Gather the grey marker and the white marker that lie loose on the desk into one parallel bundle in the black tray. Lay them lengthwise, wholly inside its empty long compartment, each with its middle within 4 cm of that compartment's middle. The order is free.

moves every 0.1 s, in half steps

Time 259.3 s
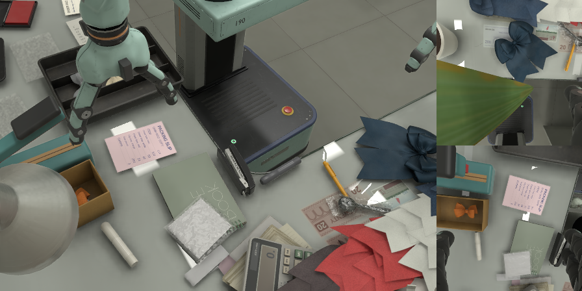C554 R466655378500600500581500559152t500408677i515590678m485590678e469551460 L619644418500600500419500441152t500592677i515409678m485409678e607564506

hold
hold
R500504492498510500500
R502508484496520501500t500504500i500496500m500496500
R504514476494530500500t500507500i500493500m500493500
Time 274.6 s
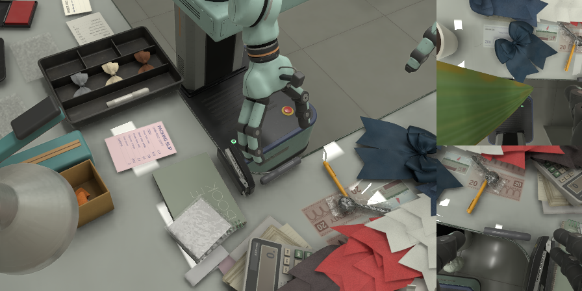C554 R541684389527588461424495435126t500425676i515573678m485573678e497548457 L619644418500600500419500441152t500592677i515409678m485409678e607564505

R521534491
R530552487
R533562485
R525560490
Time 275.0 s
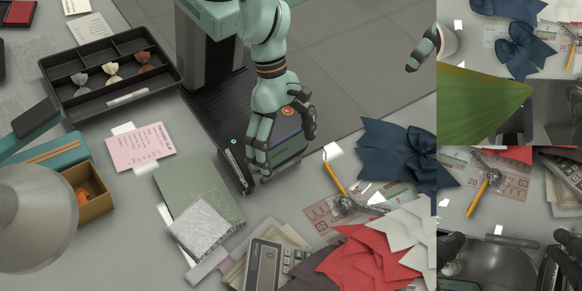C554 R547694386527588461424495435126t500425676i515573678m485573678e505554449 L619644418500600500419500441152t500592677i515409678m485409678e607564506

R514550495
R504532499
R502518500
R508508502
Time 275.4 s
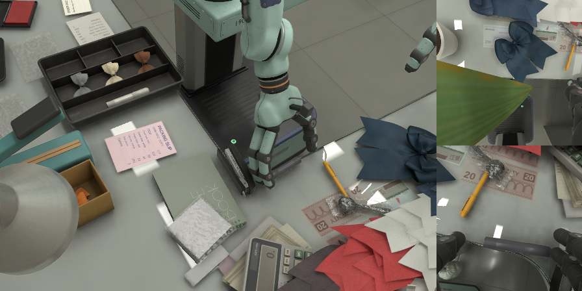C554 R549702386527588461424494435126t500425676i515573678m485573678e510559443 L619644418500600500419500441152t500592677i515409678m485409678e607564506

R515504506
R519502507
R519502507
R512498501m500496501
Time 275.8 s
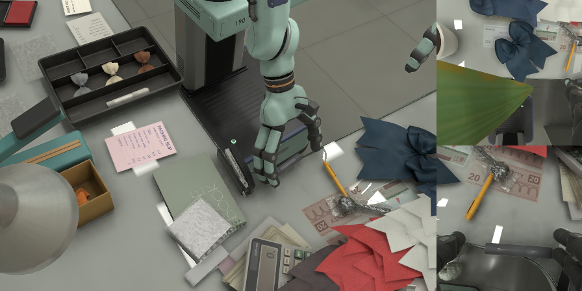C554 R552702387526588461424494435127t500425676i515573678m485576677e514559444 L619644418500600500419500441152t500592677i515409678m485409678e607564505

R505492495m500495501
R492490490
R483492487
R484496492m500501500
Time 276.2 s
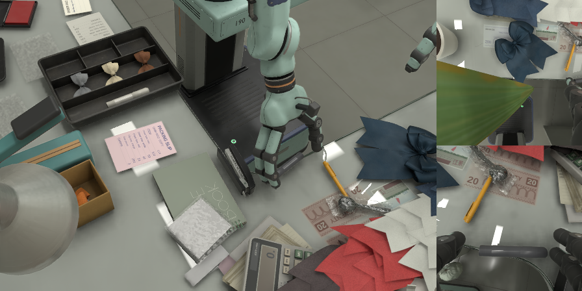C554 R551701385527588461424494435125t500425676i515573678m485572678e511559444 L619644418500600500419500441152t500592677i515409678m485409678e607564505

hold
R500498500
hold
hold
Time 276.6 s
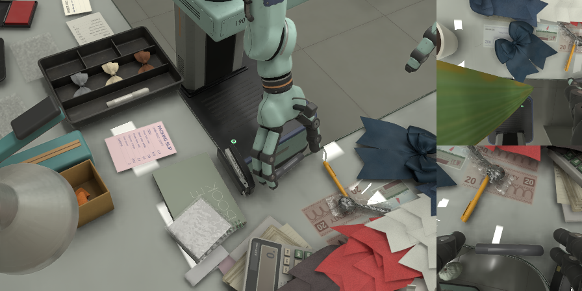C554 R550700385527588461424495435126t500425676i515573678m485573678e510559444 L619644418500600500419500441152t500592677i515409678m485409678e607564505

R498512500500494500500
R496524501500488500500
R494524500500484500500
R496514501500484500500
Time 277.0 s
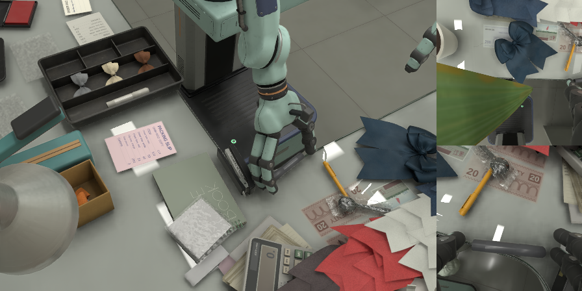C554 R549704385530588464430494429126t500425676i515573678m485573678e507561440 L619644418500600500419500441152t500592677i515409678m485409678e607564506

R498506501
hold
hold
Rt500504500i500496500m500497500
Rt500508500i500492500m500493500
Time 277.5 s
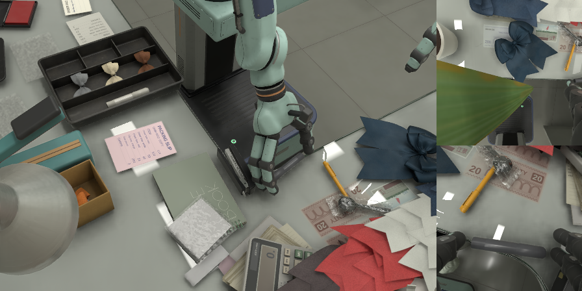C554 R549704385531588464432494427123t500426676i515572678m485573678e505562439 L619644418500600500419500441152t500592677i515409678m485409678e607564505

Rt500510500i500489500m500490500
Rt500510500i500494500m500489500
Ri500494500m500494500
Rm500494500
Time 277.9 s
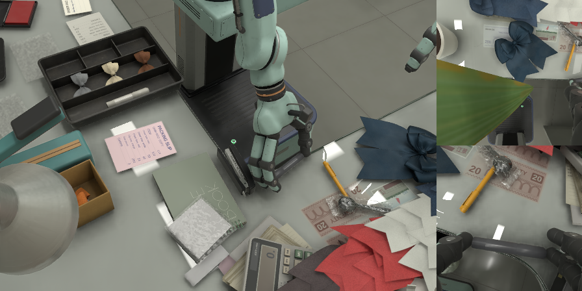C554 R549704385531588464432494427105t500436676i515563678m485565678e505562439 L619644418500600500419500441152t500592677i515409678m485409678e607564505

Rt500498500
Rt500496501m500497501
Rt500502501i500495501m500494501
Rt500511501i500490501m500488501
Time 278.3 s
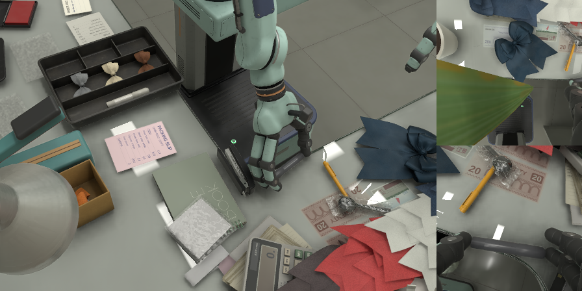C554 R549704385530588464432494427104t500435677i515559678m485564678e505562439 L619644418500600500419500441152t500592677i515409678m485409678e607564505

R500494502t500513500i500490500m500487500
R496480507i500491500m500486501
R491458510t500508500m500488501
R488438516t500505500i500499500m500490500
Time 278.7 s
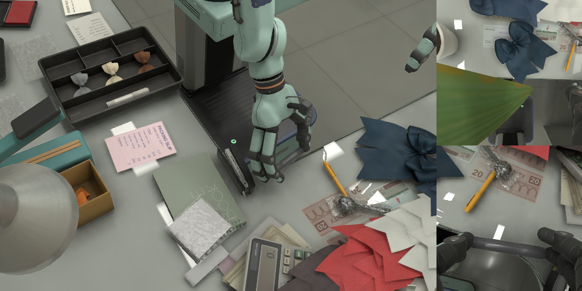C554 R548698386531588464432494427096t500438677i515550678m485563678e502559442 L619644418500600500419500441152t500592677i515409678m485409678e607564505

R476428523t500502500i500503500m500491500
R456424528502502500500t500501500i500504500m500492500
R435434535i500504500m500494500
R418456537503504503500t500502500i500503500m500495500
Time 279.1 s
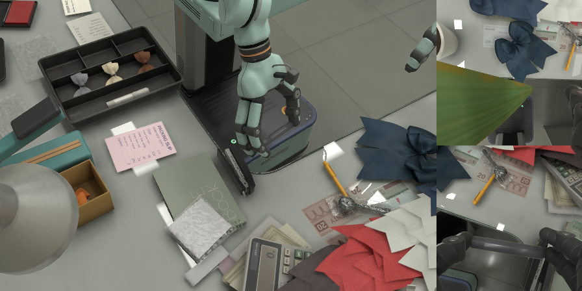C554 R539685391531588464431495428099t500436677i515553678m485562678e490549456 L619644418500600500419500441152t500592677i515409678m485409678e607564505

R413480536503504503500t500502500i500503500m500496500
R420494530503504503500t500501500
R425502527503504503500
R439504522504504501500
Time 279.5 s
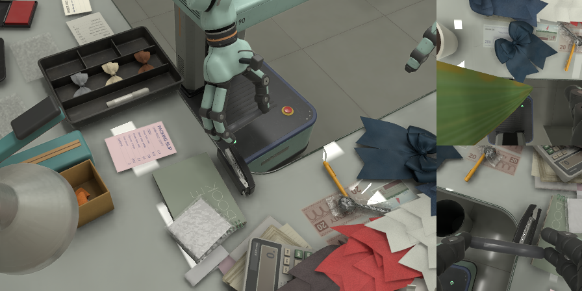C554 R521683399528590465429495430101t500435677i515555678m485562678e477547465 L619644418500600500419500441152t500592677i515409678m485409678e607564505

R451502516i500501500
R455502515502502500500m500497500
R454502517501502502500
R457502516501502502500t500501500
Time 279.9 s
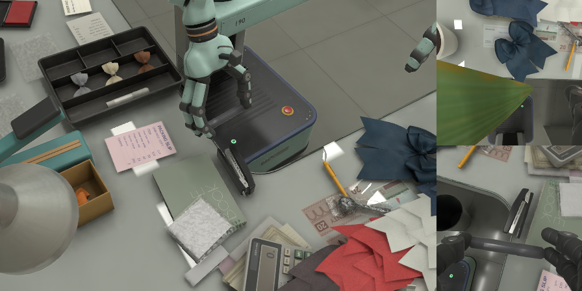C554 R511683402526590466428495431101t500435677i515556678m485562678e471547469 L619644418500600500419500441152t500592677i515409678m485409678e607564505

R461502515502502500500
R459502515502502500500
R457500514502502500500
R457500514502502500500
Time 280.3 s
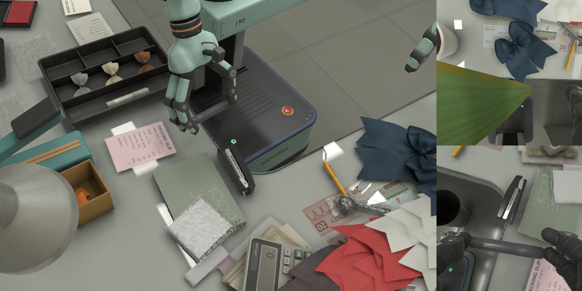C554 R503684405525591467427495432102t500435677i515556678m485562678e468546472 L619644418500600500419500441152t500592677i515409678m485409678e607564505

R459502515502502500500
R450504518502502500500
R438502524501504502500
R432502526
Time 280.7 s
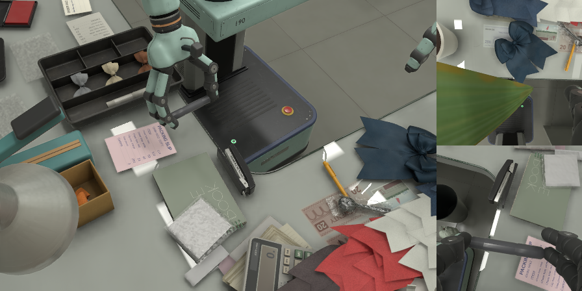C554 R492684409524591467425496434102t500435677i515556678m485562678e467545476 L619644418500600500419500441152t500592677i515409678m485409678e607564505

R421504534501504502500
R410506539503504503500
R405506548503504503500
R408506555503506503500
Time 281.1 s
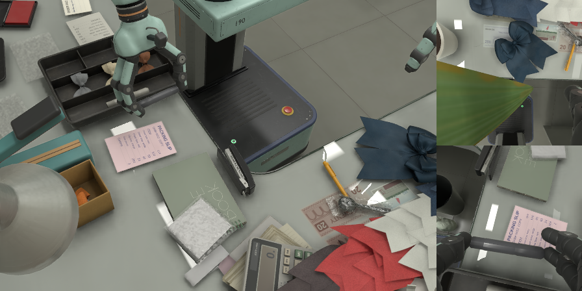C554 R473685417522592468423496436102t500435677i515556678m485562678e467543481 L619644418500600500419500441152t500592677i515409678m485409678e607564505

R415506561503506503500
R420506564503504503500
R431506561503504503500
R443506554505506503500
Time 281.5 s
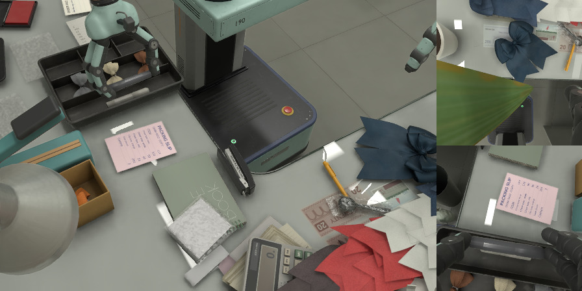C554 R457686430519593469421496439102t500435677i515556678m485562678e467542485 L619644418500600500419500441152t500592677i515409678m485409678e607564505

R459504541
R470504528503504503500
R484502515
hold
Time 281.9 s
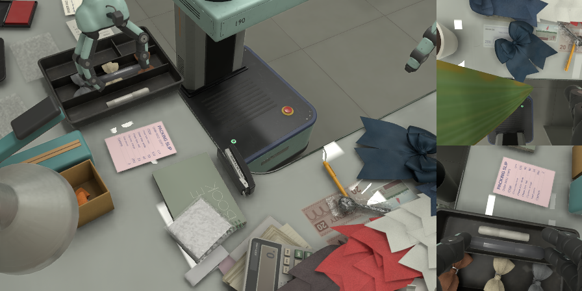C554 R452686435517594470419496441102t500435677i515556678m485562678e467542486 L619644418500600500419500441152t500592677i515409678m485409678e607564505

R500500502
hold
hold
R500514500
R502528499500498500500
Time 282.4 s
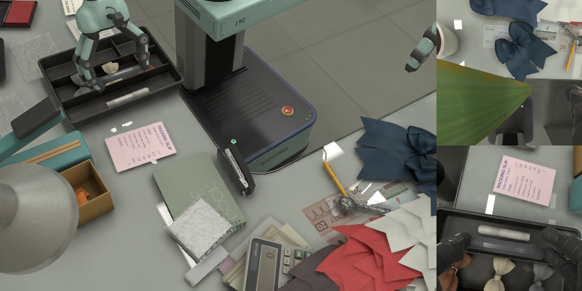C554 R452688435517594470419496441102t500435677i515556678m485562678e466543485 L619644418500600500419500441152t500592677i515409678m485409678e607564505

R502542499
R500550500
R500552500
R500550500
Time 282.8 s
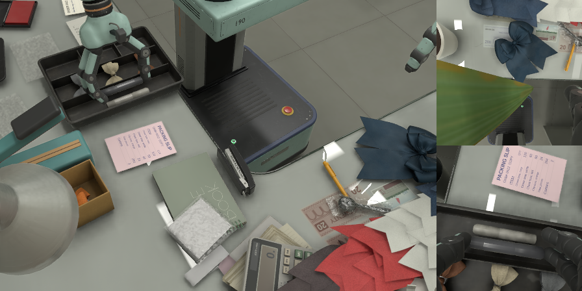C554 R452699435517594470420496440102t500435677i515556678m485562678e459548476 L619644418500600500419500441152t500592677i515409678m485409678e607564506

R500538502
R500526502
R500512500
hold
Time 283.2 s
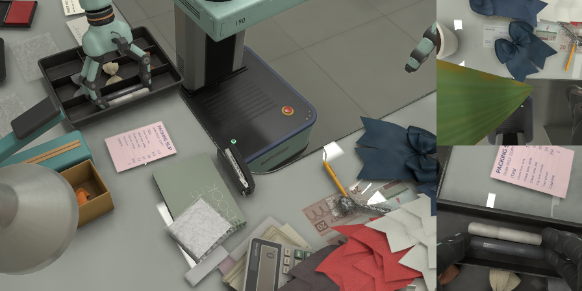C554 R452703435517594470420496440102t500434677i515556678m485562677e454552471 L619644418500600500419500441152t500592677i515409678m485409678e607564506

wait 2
R502500500t500501500m500499500
Rt500499500m500501500
Ri500501500
R500496500t500498500i500502500m500501500
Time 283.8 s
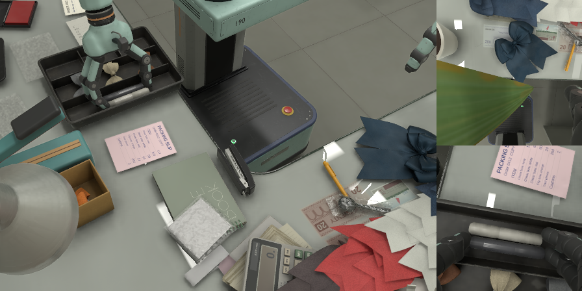C554 R452703435517594470420496440103t500434676i515556678m485563677e455552471 L619644418500600500419500441152t500592677i515409678m485409678e607564505

R500490500t500498500m500502500
R500474498t500496500i500504500m500503500
R500458498t500494500i500509500m500506500
R500444500i500512500m500507501
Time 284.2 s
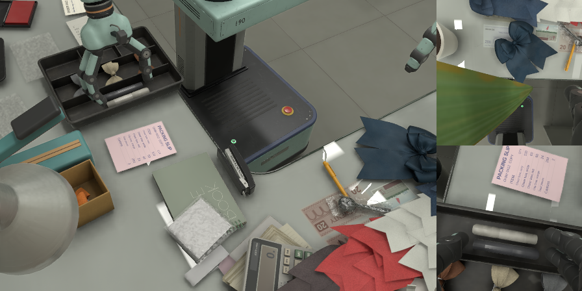C554 R452697435517594470420496440113t500429677i515562678m485567678e458548475 L619644418500600500419500441152t500592677i515409678m485409678e607564505

R500436500t500498500m500505501
R500432500
R500428500t500501500
R500432502
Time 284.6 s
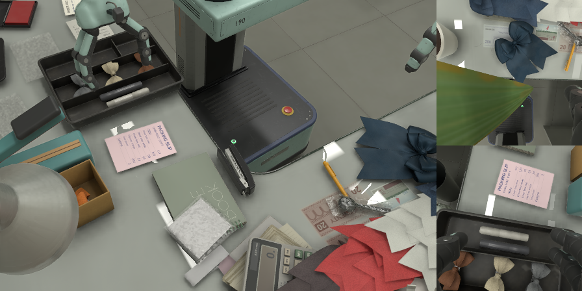C554 R452682435517594470420495440119t500429677i515569678m485570678e468541488 L619644418500600500419500441152t500592677i515409678m485409678e607564505

R500444502
R500464500
R500484500
hold
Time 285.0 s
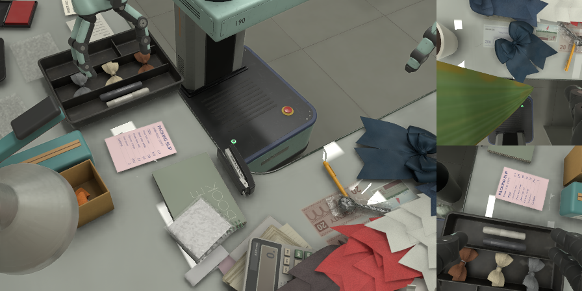C554 R452676435517594470420496440119t500429677i515569678m485570678e475539495 L619644418500600500419500441152t500592677i515409678m485409678e607564505

R500500500
hold
R500502500t500498500i500502500m500501500
R500512500505500503500t500497500i500503500m500502500
R500526502513500507500
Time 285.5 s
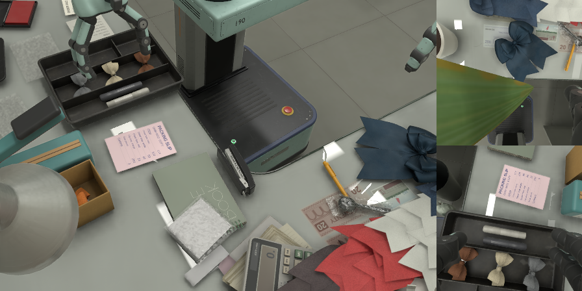C554 R452678435516595473420496440122t500427677i515571678m485571678e474539494 L619644418500600500419500441152t500592677i515409678m485409678e607564505

R498542501515500508500
R495554503515500508500
R495554505516500508500
R495548503516502508500
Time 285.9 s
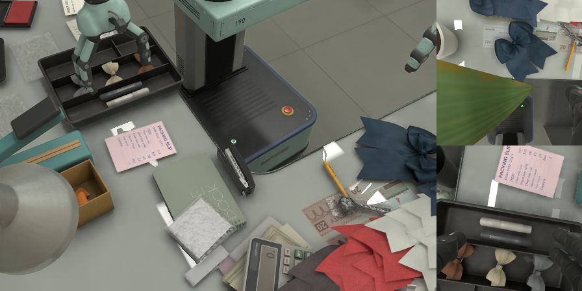C554 R451688436510598484420499440124t500426677i515572678m485572678e468542485 L619644418500600500419500441152t500592677i515409678m485409678e607564506

R498550501511502507500
R500556500
R502554500
R500546500
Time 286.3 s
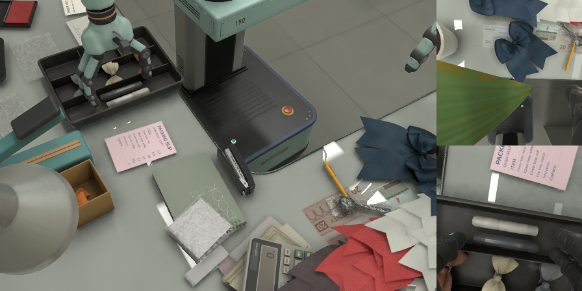C554 R451699436508599487420499440124t500426677i515572678m485572678e460547476 L619644418500600500419500441152t500592677i515409678m485409678e607564506

R500534502
R500522502
R502510500
R502504500
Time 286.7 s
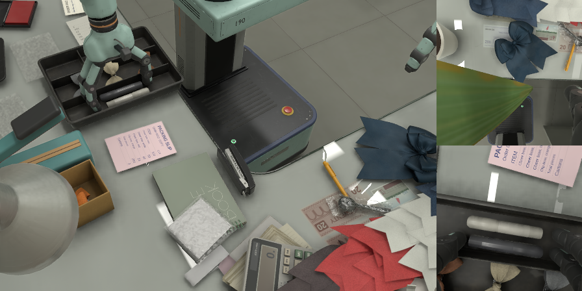C554 R451704436508599487420499441124t500426677i515572678m485572678e456551472 L619644418500600500419500441152t500592677i515409678m485409678e607564506

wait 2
Rt500503500m500499500
Rt500507500i500496500m500496500
Ri500493500m500492500
Rt500508500i500490500m500489500
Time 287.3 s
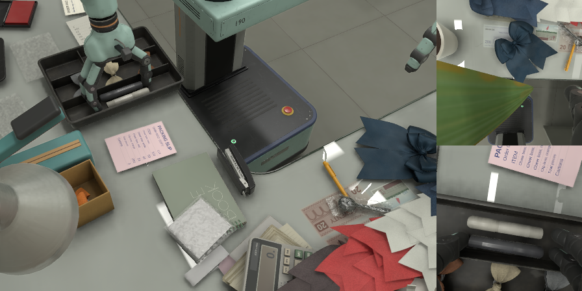C554 R451704436508599487420498441116t500431677i515569678m485570678e456551472 L619644418500600500419500441152t500592677i515409678m485409678e607564505

Rt500499500i500501500m500499500
R500500500t500503501i500498501m500497501
Rt500508501i500495501m500494501
Rt500513501i500490501m500491501
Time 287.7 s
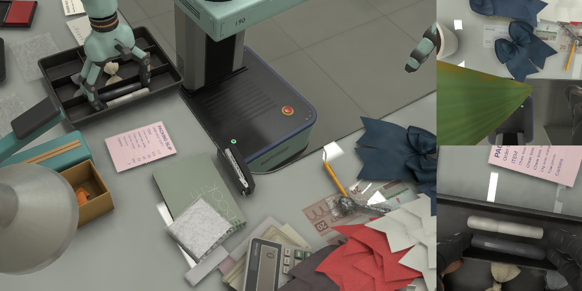C554 R451704436508599487420498441108t500435677i515565679m485566678e456551472 L619644418500600500419500441152t500592677i515409678m485409678e607564505

Rt500511500i500491500m500491500
Rt500509499i500494499m500489500
Ri500496499m500488500
R503498497497500497500t500509499i500496499m500486500
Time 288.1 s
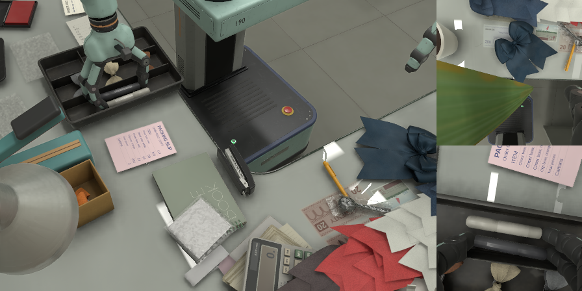C554 R451704436508599487420498441098t500440677i515555679m485565678e456551472 L619644418500600500419500441152t500592677i515409678m485409678e607564505

R504496493493500496500i500497500m500487500
R504498493491498496500t500507500i500499500m500489500
R502502492491498494500t500504500i500502500m500491500
R501502494495500497500t500502500i500504500m500492500
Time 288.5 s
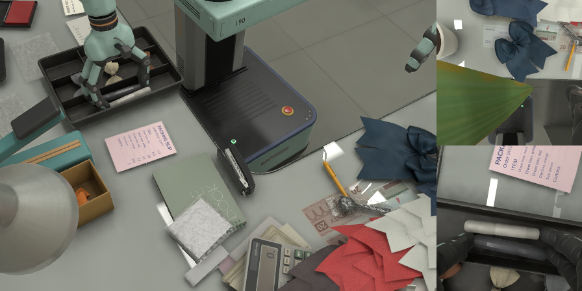C554 R452704435511598482420498440097t500440677i515553678m485565678e453551474 L619644418500600500419500441152t500592677i515409678m485409678e607564505

Rt500501500i500505500m500493501
Rm500494501
Ri500503500m500495501
Rt500502500
Rt500501500i500501500m500498500
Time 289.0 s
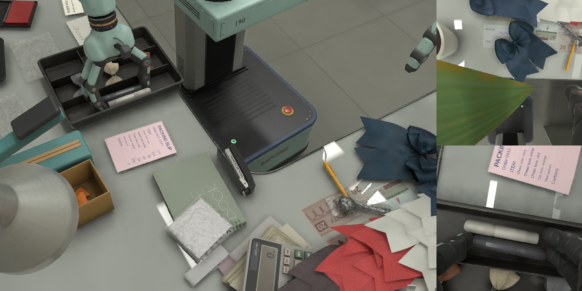C554 R452703434511597481420497440102t500437676i515559678m485565678e453551474 L619644418500600500419500441152t500592677i515409678m485409678e607564505

Rt500501500i500499500m500499500
R498500500t500499500i500499500m500501500
Ri500501500m500501500
Rt500499500m500501500
Rt500499500i500502500m500502500
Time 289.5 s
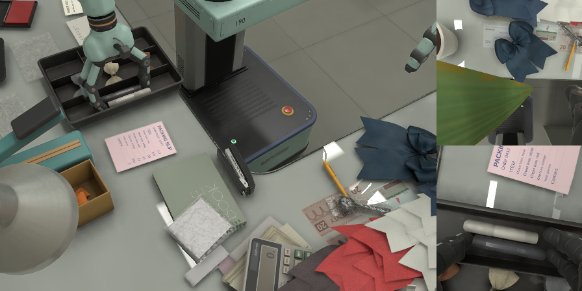C554 R452703434511597481420497440104t500436676i515559678m485566678e453551474 L619644418500600500419500441152t500592677i515409678m485409678e607564505

Rt500495500i500505500m500505500
Rt500492500i500510500m500508500
hold
Rm500503500
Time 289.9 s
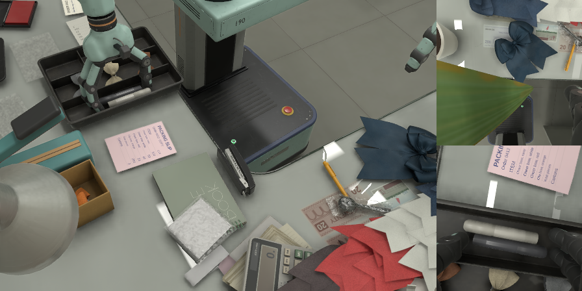C554 R452703434511597481420497440119t500429676i515568679m485573678e453551474 L619644418500600500419500441152t500592677i515409678m485409678e607564505

Rm500499500
Rm500498500
Rm500497500
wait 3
R500496500
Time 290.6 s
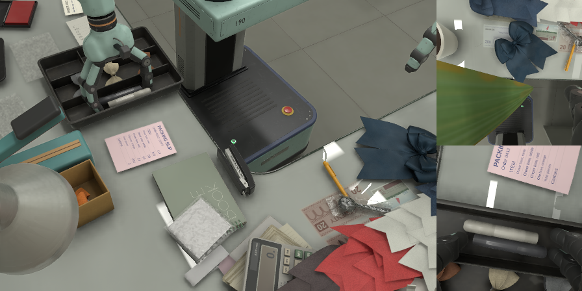C554 R452703434511597481420498440119t500429676i515569679m485570678e453551474 L619644418500600500419500441152t500592677i515409678m485409678e607564505

R500490500
R500480500
R501466502
R500450502
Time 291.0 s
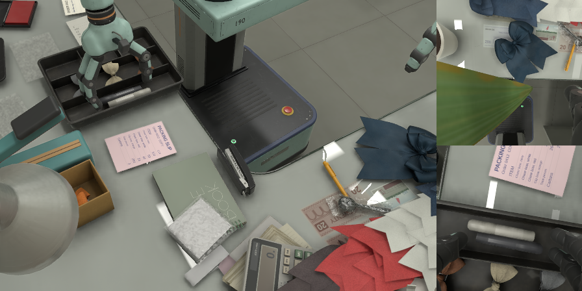C554 R451698434511597481420497440119t500429676i515569679m485570678e457548476 L619644418500600500419500441152t500592677i515409678m485409678e607564505

R500432500
R500422500
R502422500
R502432500
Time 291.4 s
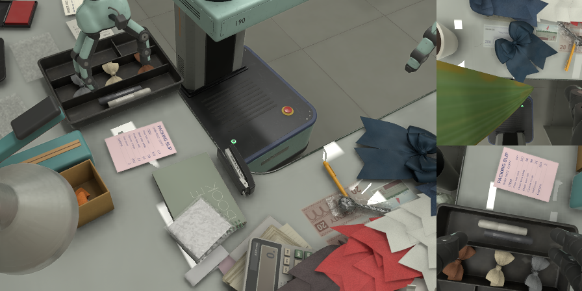C554 R452682434511597480420497440119t500429676i515569679m485570678e472541485 L619644418500600500419500441152t500592677i515409678m485409678e607564505

R500446500
R498464500
R500484500
R500496500
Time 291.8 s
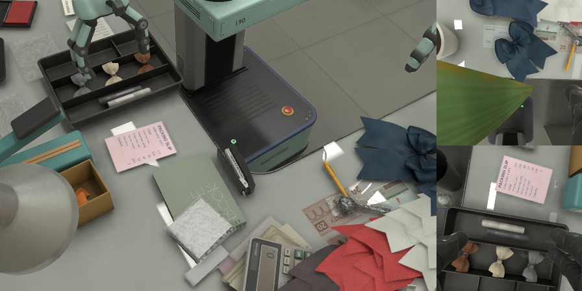C554 R452676434511597481420497440119t500429676i515569679m485570678e480538490 L619644418500600500419500441152t500592677i515409678m485409678e607564505

hold
hold
hold
hold
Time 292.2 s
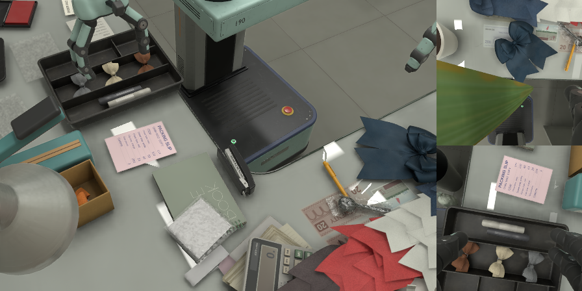C554 R452676434511597481420498440119t500429676i515569679m485570678e480538489 L619644418500600500419500441152t500592677i515409678m485409678e607564505

hold
hold
hold
hold
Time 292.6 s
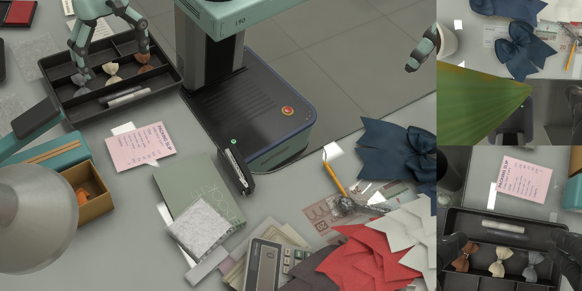C554 R452676434511597481420498440119t500429676i515569679m485570678e480538489 L619644418500600500419500441152t500592677i515409678m485409678e607564505

done
